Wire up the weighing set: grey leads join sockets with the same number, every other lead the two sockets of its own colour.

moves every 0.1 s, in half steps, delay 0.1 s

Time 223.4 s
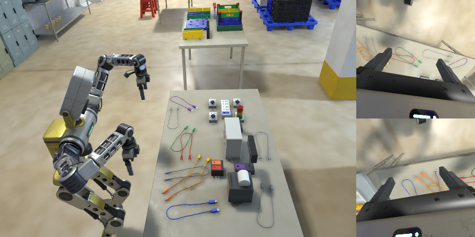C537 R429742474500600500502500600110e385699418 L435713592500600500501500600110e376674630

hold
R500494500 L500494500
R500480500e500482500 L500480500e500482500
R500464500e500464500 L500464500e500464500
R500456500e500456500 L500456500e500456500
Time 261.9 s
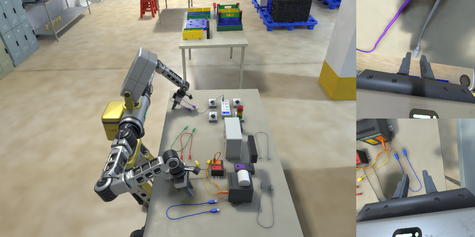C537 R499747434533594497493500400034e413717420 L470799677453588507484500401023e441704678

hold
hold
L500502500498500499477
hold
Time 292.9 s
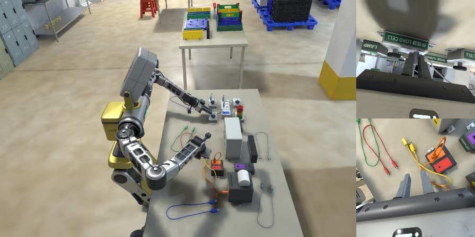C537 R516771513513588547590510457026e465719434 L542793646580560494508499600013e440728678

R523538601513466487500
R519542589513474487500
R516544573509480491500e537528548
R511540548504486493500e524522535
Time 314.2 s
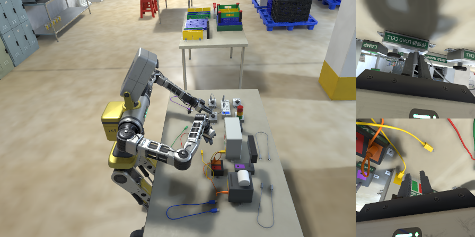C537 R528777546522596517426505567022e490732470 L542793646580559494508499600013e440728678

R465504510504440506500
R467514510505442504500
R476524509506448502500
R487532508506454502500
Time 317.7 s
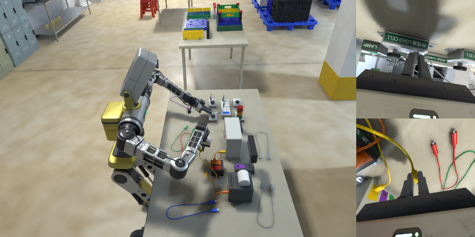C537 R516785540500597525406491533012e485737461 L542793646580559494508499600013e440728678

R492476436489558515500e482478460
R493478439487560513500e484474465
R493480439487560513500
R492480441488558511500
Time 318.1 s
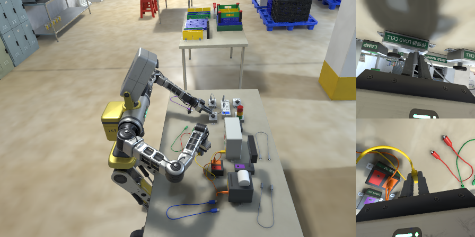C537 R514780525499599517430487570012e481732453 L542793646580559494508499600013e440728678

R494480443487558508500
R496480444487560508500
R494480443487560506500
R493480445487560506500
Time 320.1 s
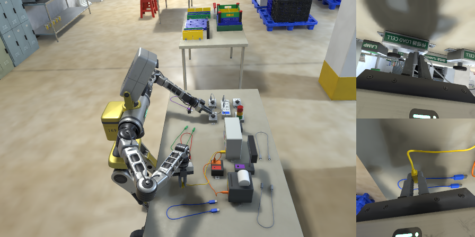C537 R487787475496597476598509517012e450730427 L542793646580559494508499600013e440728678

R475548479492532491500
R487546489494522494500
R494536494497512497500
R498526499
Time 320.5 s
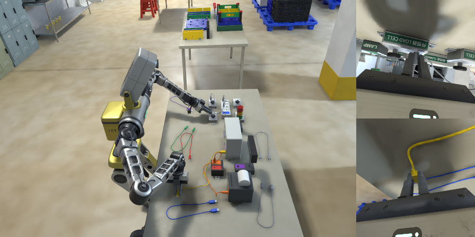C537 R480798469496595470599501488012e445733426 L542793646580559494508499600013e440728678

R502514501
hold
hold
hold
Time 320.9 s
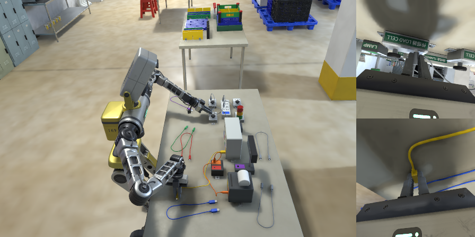C537 R479802469496595470599499484012e445734426 L542793646580559494508499600013e440728678

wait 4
R501498503499502502510
R501496503
R503484503
R501468503500498500500e501482496
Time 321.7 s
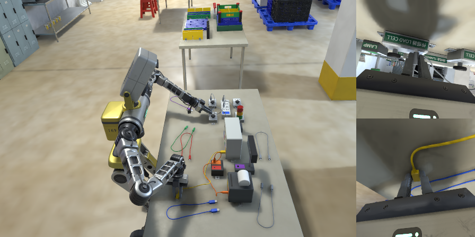C537 R479801469495595470599500483022e445734426 L542793646580559494508499600013e440728678

R501442504
R502422507500500500513
R505412510
R505420510
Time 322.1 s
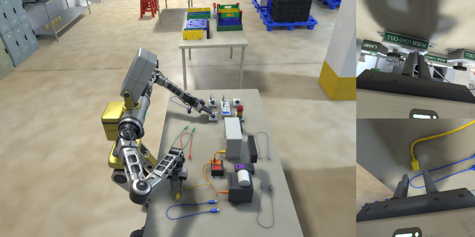C537 R479788470496595470599499484035e445730425 L542793646580559494508499600013e440728678

R504458508
R503502503
R502522501
R502524501
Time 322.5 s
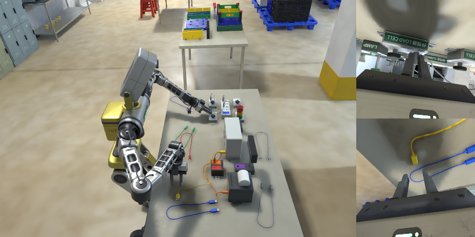C537 R479781471495595470599500484035e447727425 L542793646580559494508499600013e440728678

hold
R502506501
hold
hold
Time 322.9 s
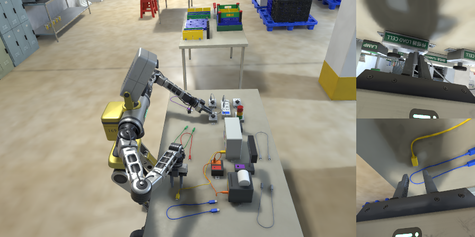C537 R479784471495595470599500484035e446728425 L542793646580559494508499600013e440728678

R503522499
R503544497500504500500
R503556497
R503556497497504501500
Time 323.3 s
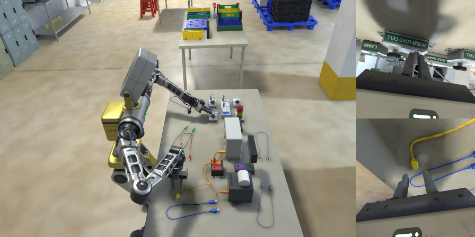C537 R479790470495595470598500482035e446730425 L542793646580559494508499600013e440728678

R501552498
R503546499500502500500
R503534499e501504503
R502522501
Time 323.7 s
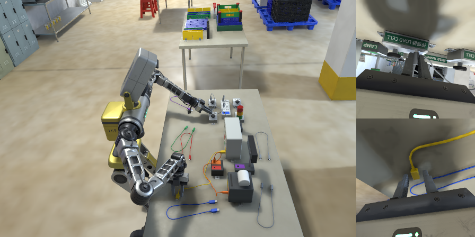C537 R479801469494595469598500481035e446734426 L542793646580559494508499600013e440728678

hold
R501504503
R501502503500500500465
hold
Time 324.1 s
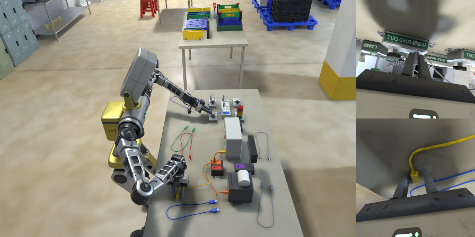C537 R480802469494595469598500481035e447734426 L542793646580559494508499600013e440728678

hold
hold
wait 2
R504486501
R507468504500498500500
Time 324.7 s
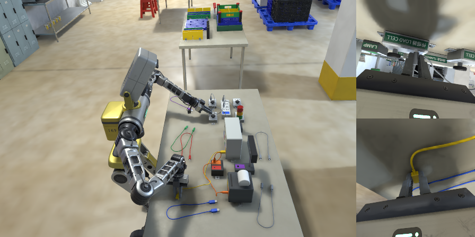C537 R479802470494595470598500481016e447734426 L542793646580559494508499600013e440728678

R518444508502482501500
R535430514506464500500
R556446516506450500500
R572470518507442498500
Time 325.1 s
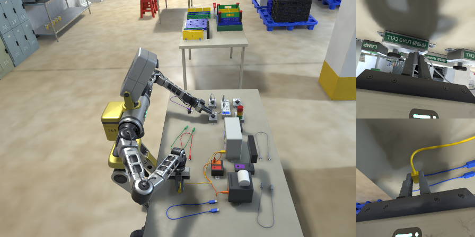C537 R485790471500596472600500499016e447730426 L542793646580559494508499600013e440728678

R578486518505438497500
R577492517504438495500
R575494516502436494500e517492506
R573494516500436494500e515492505
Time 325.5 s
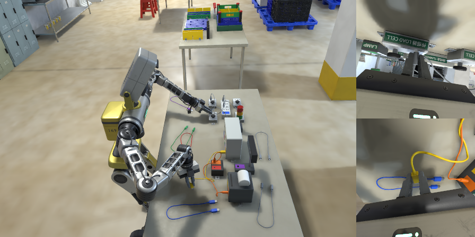C537 R500787475514597479590497543016e452729428 L542793646580559494508499600013e440728678

R572496518496436492500e518496508
R572496518495436490500e516494508
R573494516493438489500
R573494516493438489500
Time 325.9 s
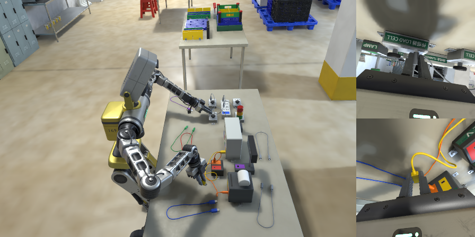C537 R516786478528595486560494579016e456728429 L542793646580559494508499600013e440728678

R577500517489440488500
R575510516487444487500
R561528514489454490500
R544540508492464491500
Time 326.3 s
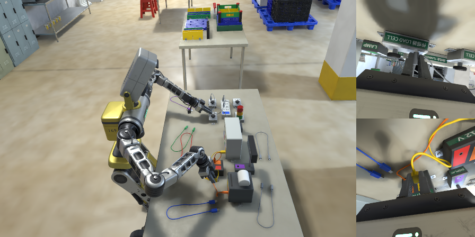C537 R529786481539592493526496597016e460728432 L542793646580559494508499600013e440728678

R526540504494478494500
R514532503497490497500
R506518502
R503508499
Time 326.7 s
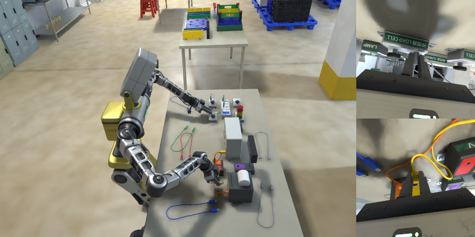C537 R536794482545589497507500600016e462732434 L542793646580559494508499600013e440728678

R502502501
hold
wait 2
R504502499
R508500496
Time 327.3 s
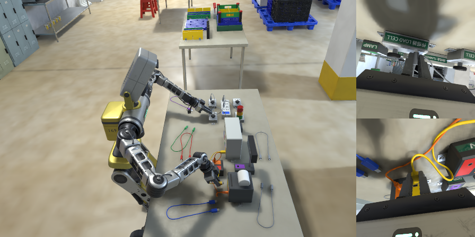C537 R536794482545589497508500600016e462732434 L542793646580559494508499600013e440728678

R510500495
R510500495
R510502495
R510502495
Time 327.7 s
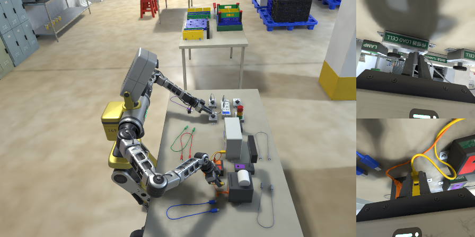C537 R537794481545589497508500600016e462732434 L542793646580559494508499600013e440728678

R510502495
R508502494
R509502497
R511502497
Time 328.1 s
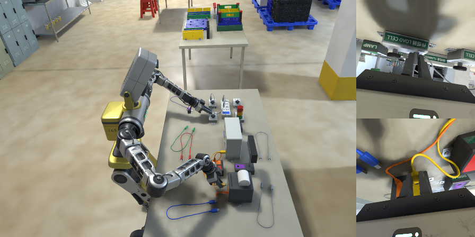C537 R539794479545589497508500600016e462732434 L542793646580559494508499600013e440728678

R513502500
R513500500
R513500500498498499500
R515500501
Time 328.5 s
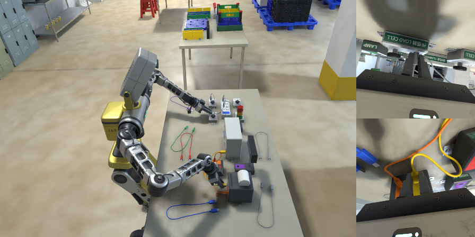C537 R541795479544590497508500600016e463732435 L542793646580559494508499600013e440728678

R519500500
R522498499
R526498498
R532498500 L493528502
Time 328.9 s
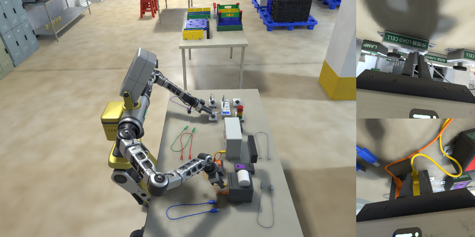C537 R541794479543590497507501600016e464732435 L542793646580559494508499600013e441728678

R536496499
R540496499
R542494499501500492500
R545492498e512494508
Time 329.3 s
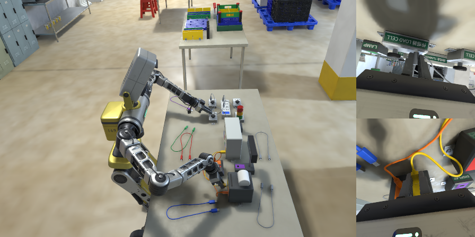C537 R541795479541591496507501600017e465732436 L542793646580559494508499600013e441729678

R544488500
R542486499
R540486499 L493528502
hold
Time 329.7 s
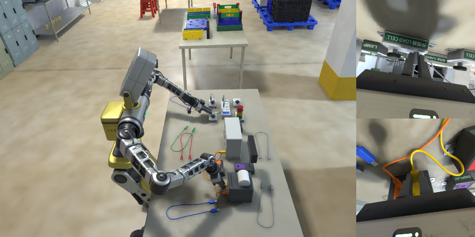C537 R542796479540592496507501600016e466732436 L542793646580559494508499600013e441728678

hold
hold
hold
R542484499
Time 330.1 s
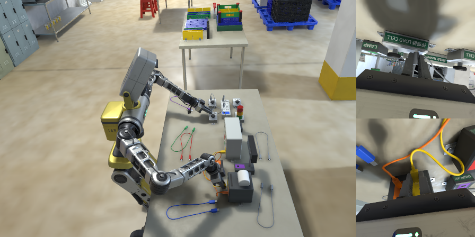C537 R542796479540592497507501600016e466732437 L542793646580559494508499600013e441728678

R545484498
R547484499
R547482499
hold
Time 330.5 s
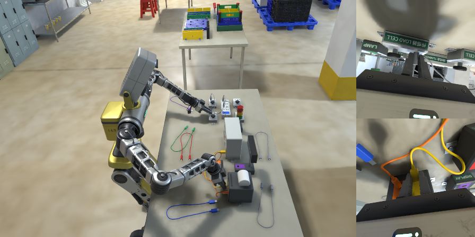C537 R544796479540592497507501600017e467732437 L542793646580559494508499600013e441728678

R542480499
R501502503499500502500 L504504501500500500500
R499502502
R499502502500500500500
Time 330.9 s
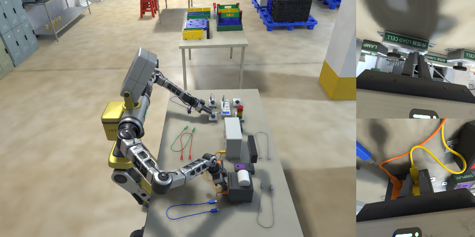C537 R544797479539592497507501600016e467732438 L542793646580559494508499600013e440728678

hold
hold
hold
R497504501
R496504501499500502500
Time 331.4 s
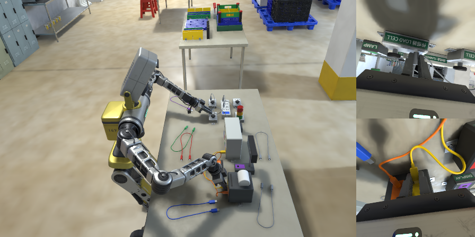C537 R544796479540592497507501600016e467732437 L542793646580559494508499600013e440728678

R492502499501500509500
R491500501502500520500
R493498502502500526500
R493498502502500532500
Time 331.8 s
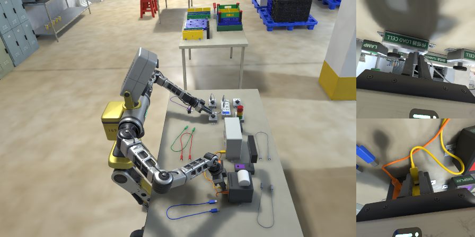C537 R543797479533594497507501600016e468732438 L542793646580559494508499600013e440728678

R491496501501500534500
R493496502502500532500
R495496503501500528500
R496498501501500523500
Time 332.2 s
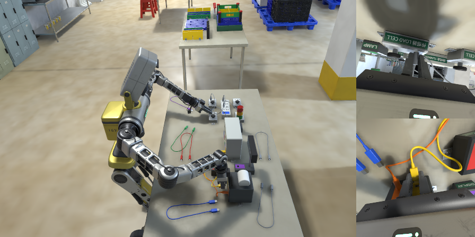C537 R541796479507600499507501600016e474731444 L542793646580559494508499600013e440728678

R498498499502500513500
R500500500501500504500
hold
hold
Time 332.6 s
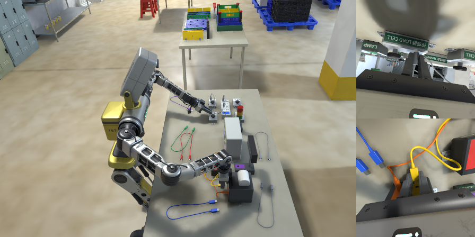C537 R540795479499600500507500600016e477731447 L542793646580559494508499600013e440728678

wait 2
R501502498
hold
R501502498
hold
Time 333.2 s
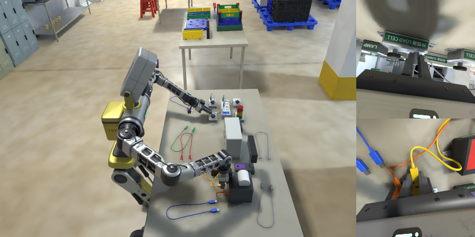C537 R540796479499600499507501600016e477731447 L542793646580559494508499600013e440728678

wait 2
R502500501
R506498500
R511498499
R511498499
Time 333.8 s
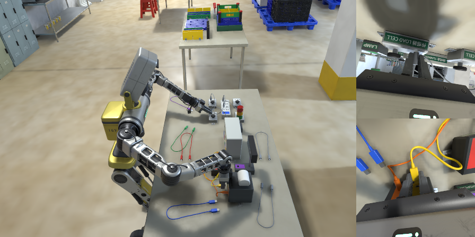C537 R541795479499600499507501600016e477731447 L542793646580559494508499600013e440728678

R509500499
R506500500
R506500500
R508500501
